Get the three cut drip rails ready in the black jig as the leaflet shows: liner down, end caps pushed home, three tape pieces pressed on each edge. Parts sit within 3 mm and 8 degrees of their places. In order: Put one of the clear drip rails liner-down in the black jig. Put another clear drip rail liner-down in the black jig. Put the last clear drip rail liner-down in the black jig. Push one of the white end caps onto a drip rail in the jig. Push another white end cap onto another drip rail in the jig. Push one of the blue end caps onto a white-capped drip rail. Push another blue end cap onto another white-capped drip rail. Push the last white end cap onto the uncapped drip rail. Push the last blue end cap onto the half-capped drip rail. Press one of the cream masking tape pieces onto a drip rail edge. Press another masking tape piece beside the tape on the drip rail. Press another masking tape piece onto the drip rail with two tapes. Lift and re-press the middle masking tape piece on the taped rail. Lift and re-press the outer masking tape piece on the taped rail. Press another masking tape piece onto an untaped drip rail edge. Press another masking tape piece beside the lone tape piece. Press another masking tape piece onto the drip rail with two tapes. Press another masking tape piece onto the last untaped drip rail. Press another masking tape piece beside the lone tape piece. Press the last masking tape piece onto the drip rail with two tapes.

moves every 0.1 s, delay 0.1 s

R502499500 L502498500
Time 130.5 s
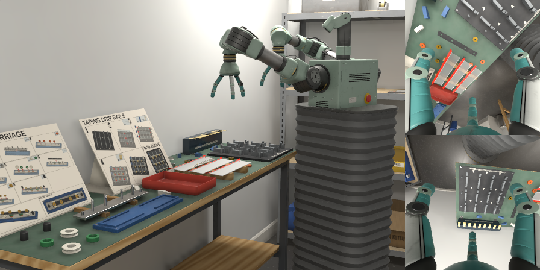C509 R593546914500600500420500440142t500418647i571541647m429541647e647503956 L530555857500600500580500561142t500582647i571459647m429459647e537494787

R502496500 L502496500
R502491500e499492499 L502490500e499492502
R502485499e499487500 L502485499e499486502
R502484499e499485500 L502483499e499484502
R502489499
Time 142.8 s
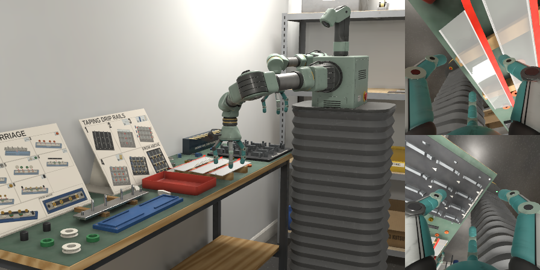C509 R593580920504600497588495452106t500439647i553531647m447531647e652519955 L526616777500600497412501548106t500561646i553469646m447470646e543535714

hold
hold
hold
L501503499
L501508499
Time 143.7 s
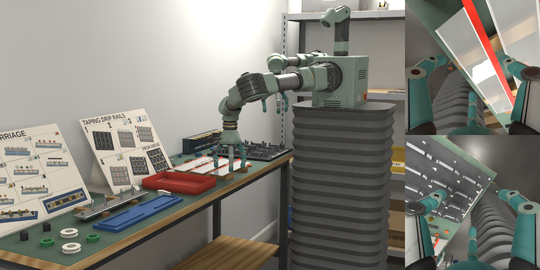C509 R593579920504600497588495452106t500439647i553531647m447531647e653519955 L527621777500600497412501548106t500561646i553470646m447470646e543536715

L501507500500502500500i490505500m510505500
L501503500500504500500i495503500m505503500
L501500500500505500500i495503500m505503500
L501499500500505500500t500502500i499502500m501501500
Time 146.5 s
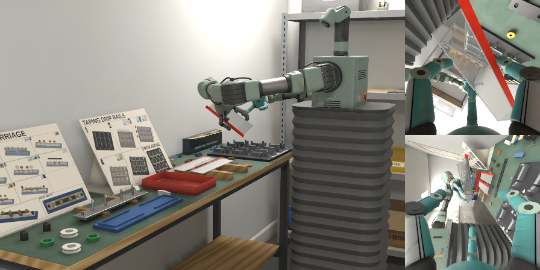C509 R559573919448511415529595495106t500439647i553531647m447531647e661556953 L539579846555559560436575485086t500557646i541475647m459475647e529543743

R473494485488482530500 L515465571512469471500t500495500i498502500m504503500
R475493476490485524500 L515466570512470472500
R477493463493490516500 L515468564511472474500
R480492453496493510500 L514472557510475477500
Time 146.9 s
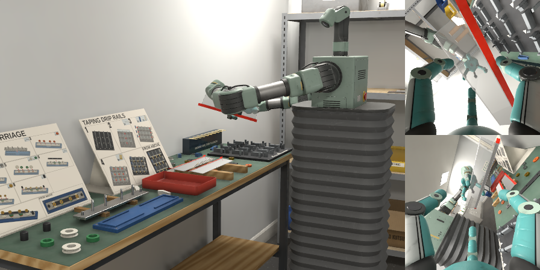C509 R550571914467485407500599484106t500439647i553531647m447531647e637566945 L543568870546534582469593479083t500556646i540476647m460475647e528551751

R483493449e482508487 L512477543508481482500
R487493451 L510483531507487487500
R490495461 L506489517504492493500
R493495471
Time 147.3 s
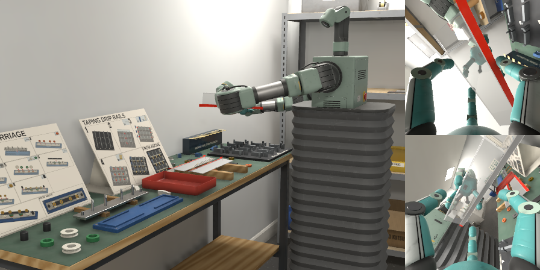C509 R544569899472481406494598482106t500439647i553531647m447531647e630569940 L546561885533519593493598483083t500556646i540476647m461475647e527552759

R496497482
hold
hold
hold
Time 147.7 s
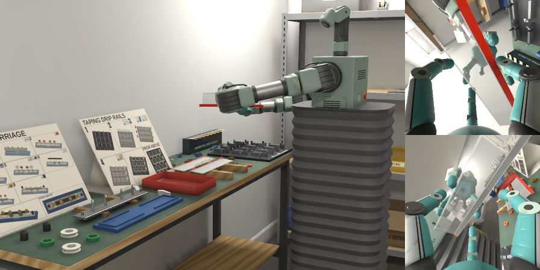C509 R543569893472481406495598482106t500439647i553531647m447531647e629571939 L546560886531517594495598483083t500556646i540476647m461475647e527551760

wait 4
L501499498
R502498499
hold
hold
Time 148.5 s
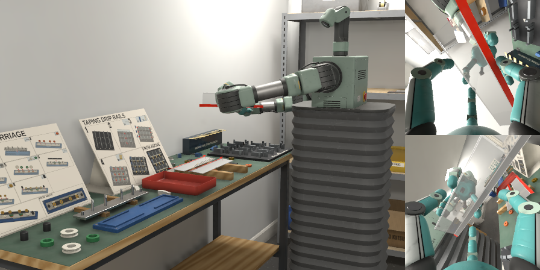C509 R543569893472481406495598482106t500439647i553531647m447531647e629571939 L546560886531517593495598483083t500556646i540476647m461475647e527551760

hold
R500498496499499501500
R498498493498497501500
R495497488497495501500
R494496485497493501500
R494496485497493501500
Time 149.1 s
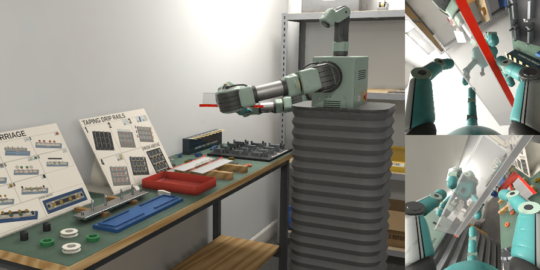C509 R542568892474479406494598480106t500439647i553531647m447531647e627571937 L546560886531517593495598483083t500556646i540476647m461475647e527551760

R496496487497494501500
R498497491
R500497495499498500500
hold
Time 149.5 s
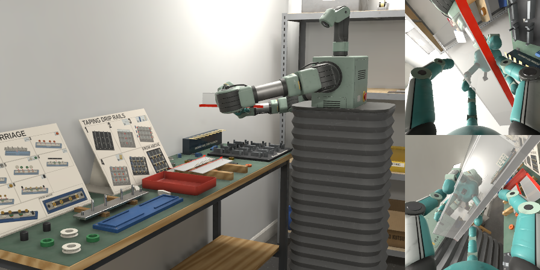C509 R540568888481476405495597476106t500439647i553531647m447531647e621571934 L546560886531517593495598483083t500556646i540476647m461475647e527551760

Rt500506500i497498500m502498500
Rt500507500i491494500m509494500
Ri491494500
Rt500501500i500500499m500501500
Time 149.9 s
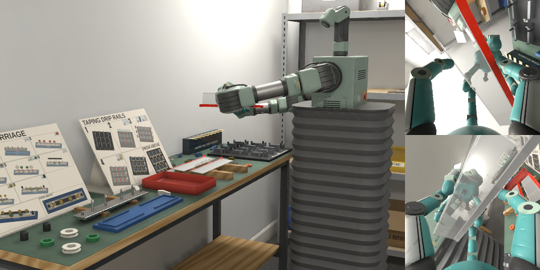C509 R540567888482476405495597476100t500442647i550529647m449529647e620571934 L546560886531517593495598483083t500556646i540476647m460475647e527551760

Rt500502500i498499500m501499500
Rm501499500
Ri497498500m503498500
Rt500503500i497497500
Rm503498500
Rt500504500
Ri497497500m503498500
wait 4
R502498498
hold
hold
hold
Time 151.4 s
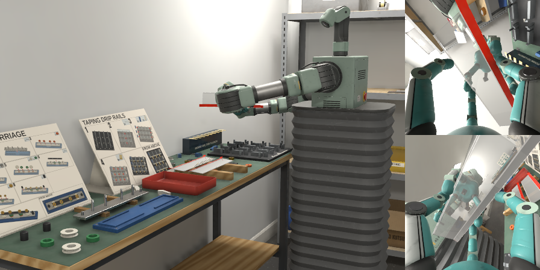C509 R540567888482476405495597476093t500444647i546528647m454528647e621571934 L546560886531517593495598483083t500555646i540476647m460475647e527551760

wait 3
Lt500495500i498503499m503504499
Lt500497500i501501500m499502500
Lt500501500i507497500m493498500
Lt500504500i511495500m489495500
Lt500504500i512495500m488495500
Rt500504500m502497500 Li507496500
Li503498500m497499500
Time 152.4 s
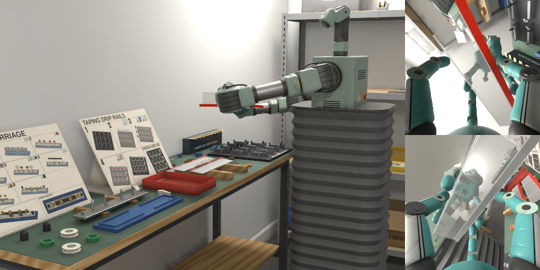C509 R540567888482476405495597476092t500444647i546528647m454528647e621571934 L546560886531517593495598483098t500558646i549472647m452471647e527551760

Ri497497500
R501499500
R502500504 L501498495
R503501509 L498497488
R505504515501502498500 L494496477500501502500
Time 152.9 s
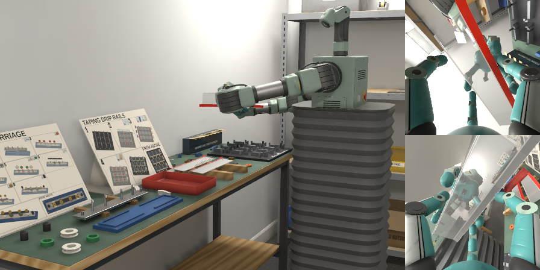C509 R540568888482476405495597476092t500444647i546528647m454527647e620571934 L546560885531517593495598483103t500559646i551470647m448470647e527551760

R505506520503504495500 L490497466499504504500t500502500i502499500m499499500
R506509523505507489500 L486502455496509509500
R506512524508511484500 L482508447494514513500
R504514520511515478500 L478516442492520520500
